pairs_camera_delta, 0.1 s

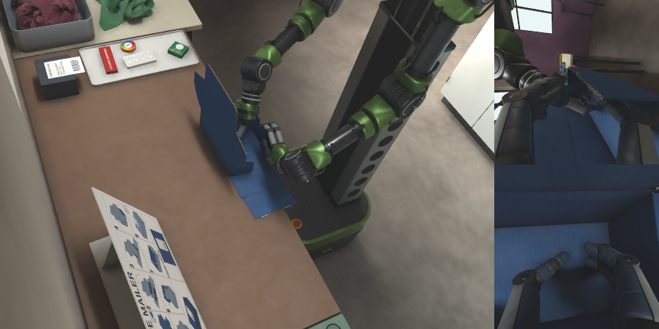R -71 -109 1546, -57 53 62, -42 -84 33, 21, tips 0 -19 145, 12 19 147, -12 19 146. L 59 -91 1476, -35 -66 67, -7 73 68, 47, tips 0 33 145, 12 -32 147, -12 -31 147. Base. Camera 1223, 14 -57 -81

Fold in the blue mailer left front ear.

R: position x=-1 y=+7 z=+13 rotation rx=+1.3 ry=+0.5 rz=+0.0 grip=+29 thumb thumb_x=+0 thumb_y=-28 thumb_z=+4 index index_x=+0 index_y=+0 index_z=+0 middle middle_x=+0 middle_y=+0 middle_z=+0 | L: position x=-7 y=-7 z=-23 rotation rx=-1.2 ry=-0.4 rz=-1.0 grip=-1 thumb thumb_x=+0 thumb_y=+0 thumb_z=+0 index index_x=+0 index_y=+0 index_z=+0 middle middle_x=+0 middle_y=+0 middle_z=+0 | base forward=+0 left=+0 turn_left=+0.0
